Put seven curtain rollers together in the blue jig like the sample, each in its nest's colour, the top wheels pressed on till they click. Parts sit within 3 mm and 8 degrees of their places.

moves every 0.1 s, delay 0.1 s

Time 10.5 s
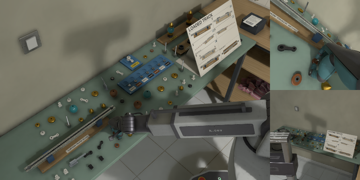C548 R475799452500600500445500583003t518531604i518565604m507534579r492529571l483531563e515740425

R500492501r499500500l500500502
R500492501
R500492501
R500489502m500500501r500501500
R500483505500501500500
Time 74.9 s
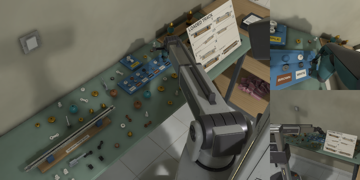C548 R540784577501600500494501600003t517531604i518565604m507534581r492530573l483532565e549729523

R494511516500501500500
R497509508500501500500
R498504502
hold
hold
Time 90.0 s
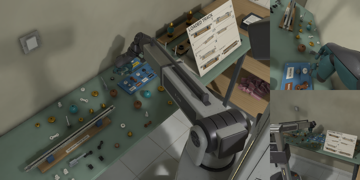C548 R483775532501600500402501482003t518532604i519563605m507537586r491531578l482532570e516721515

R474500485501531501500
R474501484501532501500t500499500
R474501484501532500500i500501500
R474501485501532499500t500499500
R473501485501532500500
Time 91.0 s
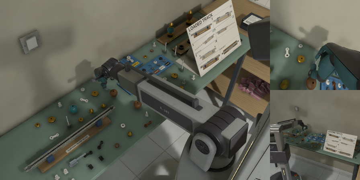C548 R453775514500600500455500589006t518530604i518565605m507537586r491531578l482532570e485720472

R474504486501532499500
R474507486500532499500
R475512485500532500500
R478518487500528500500
R482525490500522500500
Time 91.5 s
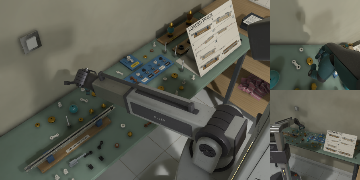C548 R439778505500600500515500599006t518530604i518565605m507537586r491531578l482532570e458724462

R487528493500516500500
R494523497
R498515499500502500500
R500506500
hold
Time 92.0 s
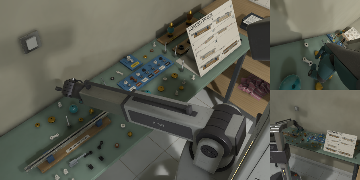C548 R434790502500600501538499592006t518530604i518565605m507537586r491531578l482532570e446735461

R500500501
hold
hold
hold
R500500501
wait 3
R497502503499500500500
R494506505
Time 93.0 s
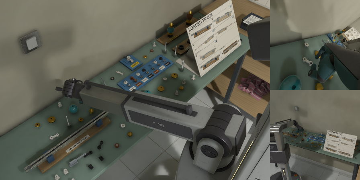C548 R434791502500600501538499592006t518530604i518565605m507537586r491531578l482532570e447735461

R494511505499501500500
R495515504
R497515502
R500512501
R500506500
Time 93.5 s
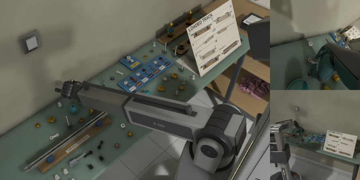C548 R431797504500600499539501592006t518530604i518565605m507537586r491531578l482532570e444740464

hold
hold
Rt500502500i500498500
Rt499505500i500495499
hold
Ri501495499
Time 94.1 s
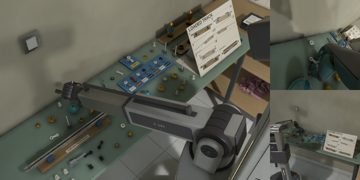C548 R431798504500600499539501592005t518531604i518564605m507537586r491531578l482532570e444741464

Rt500502500i501495499
hold
Rt500502500i500496499
Rt500503500i500496499
Rt500503500i500496499
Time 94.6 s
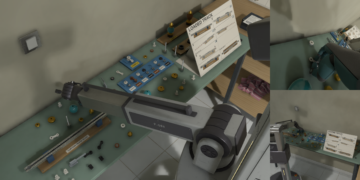C548 R431798504500600499539501592000t517536604i519556603m507537586r491531578l482532570e444741464

Rt500501500i500499500
Rt501501498i501498498m500499498r500500498l501500499
Rm500498496r500499496l501499497
R500500501t501503498i501497498m500498496l501499496
R500497501t500502499i500497499m500498496r500499496l501499496
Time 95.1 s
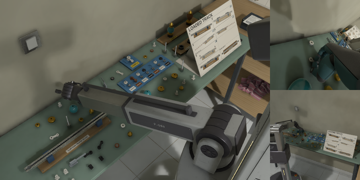C548 R431798504500600499539501592000t518538603i520555602m507536585r491531577l482532569e444741464

R500494500m500499496r500499496l501500497
R500492500m500499496r500499496l501500498
R500492500
Rr500500497l501500499
R499499501
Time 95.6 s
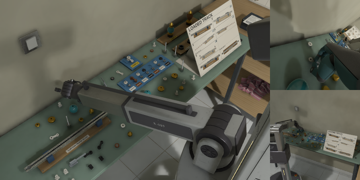C548 R431795504500600499539501592000t518538604i520554603m507534579r491530572l483531564e444738464

hold
hold
R501493500
R503485502500501500500
R511480506500503500500
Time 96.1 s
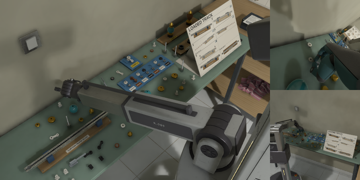C548 R431793504500600499539500592000t518538604i520554603m507534578r492530571l483531563e444737464

R520479510500505499500
R530482514500507499500
R535487517500508500500
R538490519500509500500
R539494519500509500500
